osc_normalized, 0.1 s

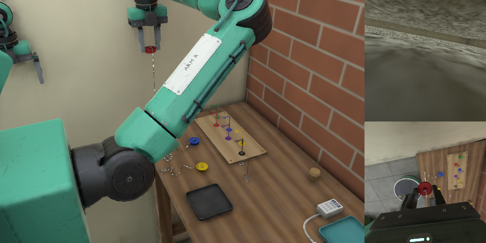R 509 -448 363, -1 0 -100, 0 -100 0, 38. L 576 -47 293, 0 0 -100, 0 -100 0, 110. Camera -412 -194 709, 78 -30 -55, -38 -93 -3

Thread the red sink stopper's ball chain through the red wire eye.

[0.001, -0.124, 0.002, -0.002, -0.003, 0.106, 0.41, 0.000, 0.000, 0.000, 0.000, 0.000, 0.000, -1.00]
